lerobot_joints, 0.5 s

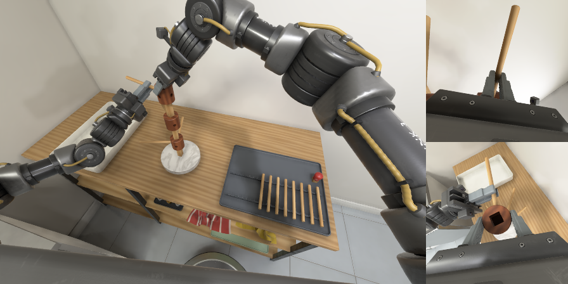R joints 98 -11 -77 59 -65 -4 97, 606 213 419, 29 58 -77, 90 -44 0, 57. L joints 40 57 -64 110 32 -8 147, 640 285 394, 87 -41 27, -25 12 96, 11. Torso joints 855. Base. Camera 126 7 727, 64 6 -77, 9 -100 0
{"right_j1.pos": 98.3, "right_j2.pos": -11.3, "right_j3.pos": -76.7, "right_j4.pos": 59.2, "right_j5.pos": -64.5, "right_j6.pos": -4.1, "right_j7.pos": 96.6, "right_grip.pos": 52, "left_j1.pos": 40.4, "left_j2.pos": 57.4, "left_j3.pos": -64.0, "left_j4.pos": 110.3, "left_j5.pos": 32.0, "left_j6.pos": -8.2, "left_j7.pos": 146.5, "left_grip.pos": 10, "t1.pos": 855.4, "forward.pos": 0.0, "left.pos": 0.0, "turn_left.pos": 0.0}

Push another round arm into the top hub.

{"right_j1.pos": 98.3, "right_j2.pos": -11.6, "right_j3.pos": -76.9, "right_j4.pos": 58.6, "right_j5.pos": -64.6, "right_j6.pos": -3.8, "right_j7.pos": 96.3, "right_grip.pos": 43, "left_j1.pos": 39.8, "left_j2.pos": 56.4, "left_j3.pos": -64.1, "left_j4.pos": 112.1, "left_j5.pos": 32.6, "left_j6.pos": -10.0, "left_j7.pos": 144.3, "left_grip.pos": 7, "t1.pos": 855.2, "forward.pos": 0.0, "left.pos": 0.0, "turn_left.pos": 0.0}
